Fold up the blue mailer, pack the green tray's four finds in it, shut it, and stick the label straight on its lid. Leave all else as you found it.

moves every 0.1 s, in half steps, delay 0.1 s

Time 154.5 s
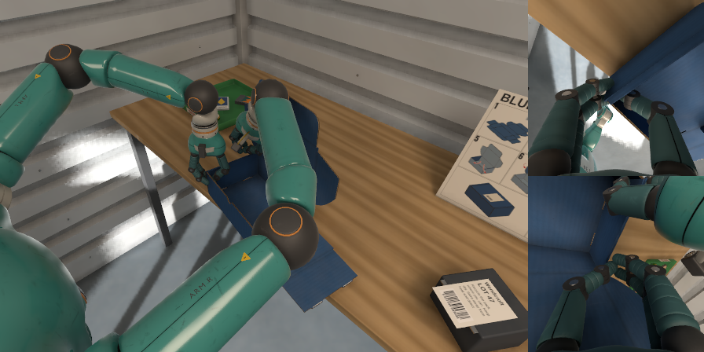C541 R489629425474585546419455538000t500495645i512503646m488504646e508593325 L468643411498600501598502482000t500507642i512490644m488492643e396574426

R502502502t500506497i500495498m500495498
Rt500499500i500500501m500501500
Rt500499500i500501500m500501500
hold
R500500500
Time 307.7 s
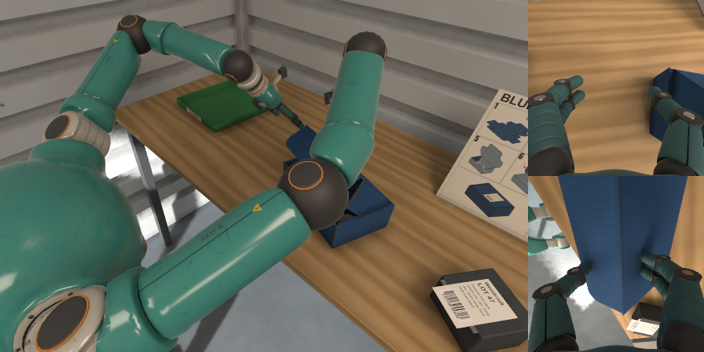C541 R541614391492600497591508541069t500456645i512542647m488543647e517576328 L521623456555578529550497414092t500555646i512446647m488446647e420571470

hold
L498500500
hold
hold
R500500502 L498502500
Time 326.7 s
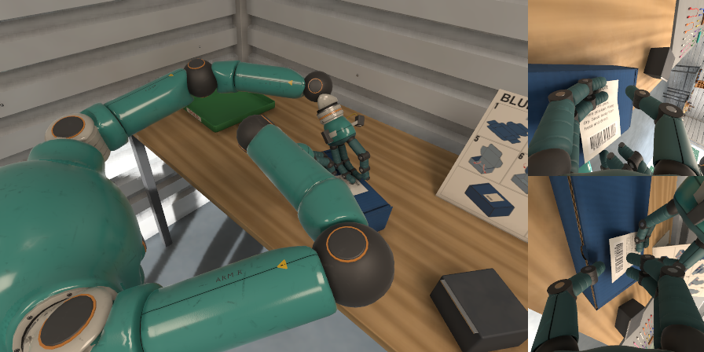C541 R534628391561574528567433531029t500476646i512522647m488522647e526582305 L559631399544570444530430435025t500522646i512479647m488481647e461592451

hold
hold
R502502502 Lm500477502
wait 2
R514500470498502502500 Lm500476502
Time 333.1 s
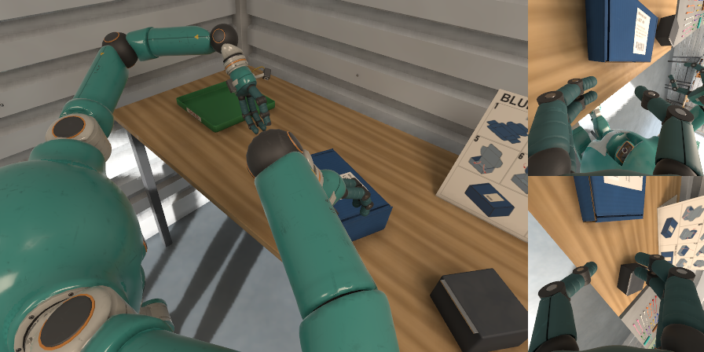C541 R538613348556579525572438531053t500464646i512534647m488534647e518577261 L501613431541571442528430434053t500536646i512466647m488465647e404584477

done
